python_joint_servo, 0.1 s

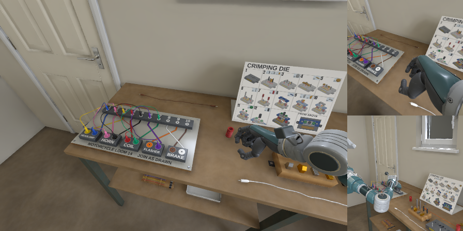R joints 40 69 -40 129 74 -53 52, 456 -115 1014, -9 53 -84, 98 18 1, 11, tips 17 28 107, 17 66 108, 7 43 74, -10 40 66, -21 39 60. Torso joints 704. Base. Camera 133 16 1430, 70 18 -69, 24 -97 0
arm.servo_j([0.691, 1.210, -0.698, 2.244, 1.285, -0.919, 0.912])
arm.gripper.move(0.011)
arm.move_thumb(0.017, 0.028, 0.107)
arm.move_index(0.017, 0.066, 0.108)
arm.move_middle(0.007, 0.043, 0.074)
arm.move_ring(-0.010, 0.040, 0.066)
arm.move_little(-0.021, 0.039, 0.060)
torso.move(0.704)
base.move(0.000, 0.000, 0.000)

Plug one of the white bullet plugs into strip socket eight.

arm.servo_j([0.581, 1.416, -0.656, 2.234, 1.473, -0.751, 0.741])
arm.gripper.move(0.012)
arm.move_thumb(0.017, 0.028, 0.106)
